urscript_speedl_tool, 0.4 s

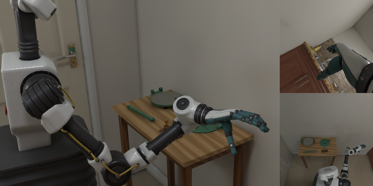R 288 553 901, 45 58 -69, 70 -70 -13, 96, tips 15 -12 123, 21 106 124, 4 106 125, -13 107 122, -28 104 102. Base. Camera 810, -2 39 92, 100 6 0

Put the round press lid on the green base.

speedl(in_tool([0.067, -0.121, 0.049, 0.83, 0.41, 0.47]), a=5)
rq_move(0)
set_thumb([0.000, 0.000, 0.000])
set_index([0.000, 0.000, 0.000])
set_middle([0.000, 0.000, 0.000])
set_ring([0.000, 0.000, 0.000])
set_little([0.000, 0.000, 0.000])
set_base([0.000, 0.000, 0.000])
